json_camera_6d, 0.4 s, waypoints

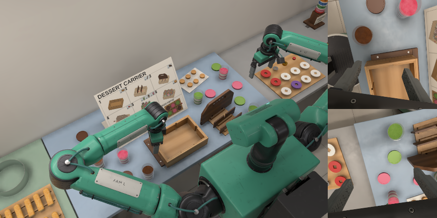R 460 -183 1410, 3 60 80, -84 44 -30, 110. L -44 145 1266, -7 61 79, -24 -78 58, 74. Base. Camera 1280, -3 -60 -80
{"right": {"position": [0.460, -0.183, 1.410], "rotation": [0.535, 0.667, -0.519, -0.845, 0.443, -0.300], "gripper": 0.110}, "left": {"position": [-0.044, 0.145, 1.266], "rotation": [-0.969, 0.147, -0.199, -0.237, -0.779, 0.581], "gripper": 0.074}, "base": [0.000, 0.000, 0.000]}

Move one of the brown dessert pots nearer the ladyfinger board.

{"right": {"position": [0.460, -0.183, 1.410], "rotation": [0.535, 0.668, -0.518, -0.845, 0.444, -0.299], "gripper": 0.110}, "left": {"position": [-0.073, 0.244, 1.285], "rotation": [-0.836, 0.365, -0.409, -0.542, -0.664, 0.515], "gripper": 0.074}, "base": [0.000, 0.000, 0.000]}
